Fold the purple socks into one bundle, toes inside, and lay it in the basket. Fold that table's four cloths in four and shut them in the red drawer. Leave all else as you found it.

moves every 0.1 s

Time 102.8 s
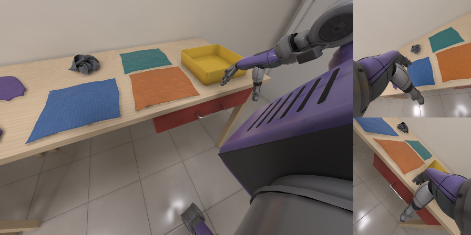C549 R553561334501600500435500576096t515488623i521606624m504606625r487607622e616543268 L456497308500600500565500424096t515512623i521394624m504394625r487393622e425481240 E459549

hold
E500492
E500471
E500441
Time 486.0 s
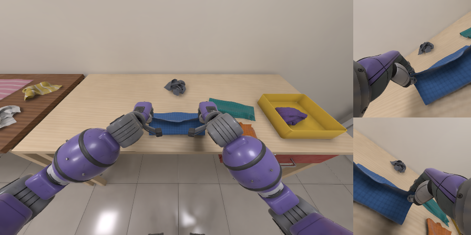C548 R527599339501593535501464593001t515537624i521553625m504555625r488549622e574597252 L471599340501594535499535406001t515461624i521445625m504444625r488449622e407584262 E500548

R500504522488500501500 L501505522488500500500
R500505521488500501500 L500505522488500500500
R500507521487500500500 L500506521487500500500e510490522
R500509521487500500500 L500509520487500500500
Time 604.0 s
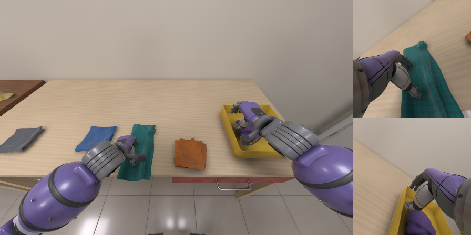C548 R560591330500590544501456590044t515517624i521576625m504576625r488577622e609576232 L454619307501600501519501402080t514499626i521404626m504405626r488408622e402591235 E500548

hold
Lt501505499
L500503497
L500503495
L500503495
L500502494
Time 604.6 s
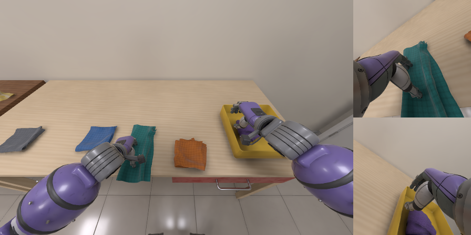C548 R560591330500590544501456590044t515517624i521576625m504576625r488577622e609576232 L454619306501600501519501402082t515501626i521403626m504405626r488408622e402591234 E500548

L500503494t500504499
L500503494
L500502495
L500503496
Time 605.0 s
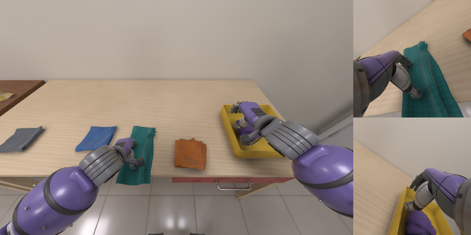C548 R560591330500590544501456590044t515517624i521576625m504576625r488577622e609576232 L454619304500600501519501402083t515502625i521403626m504404626r488408622e401591233 E500548

hold
L501502498
hold
hold
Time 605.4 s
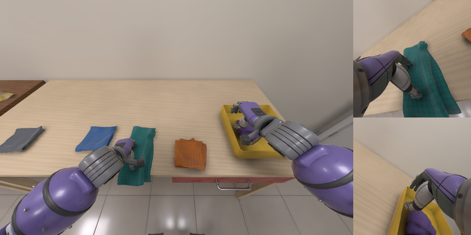C548 R560591330500590544501456590044t515517624i521576625m504576625r488577622e609576232 L454619304500600501519501402083t515502625i521403626m504404626r488408622e401591232 E500548

hold
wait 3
L500502499
L500498500i500499500r500499500
L500493502501501501500t500502499m500498500r500494500
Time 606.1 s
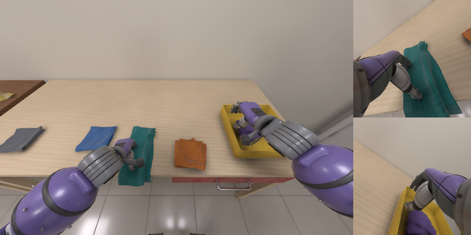C548 R560591330500590544501456590044t515517624i521576625m504576625r488577622e609576232 L454619304500600501519501402085t515504625i521403626m504404626r488408622e401591233 E500548

L501487506502503501500t500502500m500500499r500496500
L502483509502504501500t500496501i500503501m500502500r500502500
L504483511503504501500t500499500i500501500m500501500r500499500
L506485513504505500500t500498500r500503500
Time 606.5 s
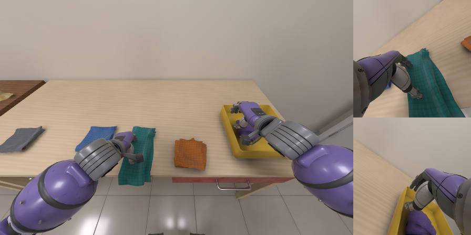C548 R560591330500590544501456590044t515517624i521576625m504576625r488577622e609576232 L455612308499600505513505401083t515502625i521404626m504405625r488405622e402590237 E500548

L508487515504505500500t500503499r500498500
L510489516503505501500t500501500m500501500
L510492514502504500500t500496501i500502501m500502500
L508496511502503500500t500501500i500499500m500501500
